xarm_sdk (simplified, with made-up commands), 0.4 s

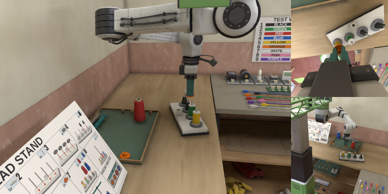R 446 -250 177, 0 0 -100, 2 -100 0, 15. Base. Camera 426 711 548, 20 -90 -38, -98 -20 -4
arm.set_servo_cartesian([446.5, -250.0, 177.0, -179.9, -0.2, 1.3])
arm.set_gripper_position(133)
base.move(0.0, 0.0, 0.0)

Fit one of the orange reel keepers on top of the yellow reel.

arm.set_servo_cartesian([418.9, -259.2, 176.6, -179.9, -0.1, 1.4])
arm.set_gripper_position(0)
base.move(-0.1, 0.0, 0.0)
